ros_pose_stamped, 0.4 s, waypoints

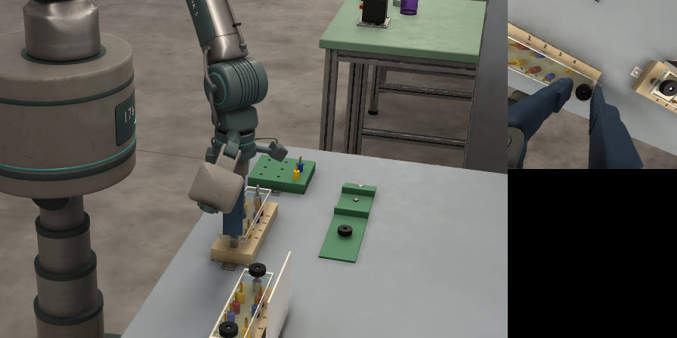R 447 -423 70, 0 -1 -100, 6 -100 1, 33. Camera 601 -1638 752, -9 90 -43, 99 11 3
pose: {position: {x: 0.4466, y: -0.4225, z: 0.0702}, orientation: {x: 1.000, y: 0.029, z: 0.001, w: 0.004}}
gripper: {position: 0.0329}

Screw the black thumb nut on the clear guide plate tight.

pose: {position: {x: 0.4585, y: -0.4157, z: 0.0701}, orientation: {x: 0.886, y: 0.464, z: 0.001, w: 0.006}}
